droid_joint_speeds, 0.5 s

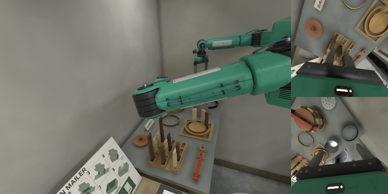R joints 78 49 -81 85 -99 89 -132, 662 -347 342, 0 -1 -100, -22 -97 1, 110. L joints 73 41 -92 97 -105 78 10, 585 202 235, 0 -1 -100, -74 -67 0, 34. Torso joints 919. Base. Camera 26 809 770, 69 -58 -44, -68 -72 -11

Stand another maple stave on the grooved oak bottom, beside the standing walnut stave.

[0.00, 0.00, 0.00, 0.00, 0.00, 0.00, 0.00, 0.00, -0.11, 0.11, -0.13, -0.19, -0.05, -0.26, -0.91, 0.69, -0.001, 0.000, 0.000, 0.000]
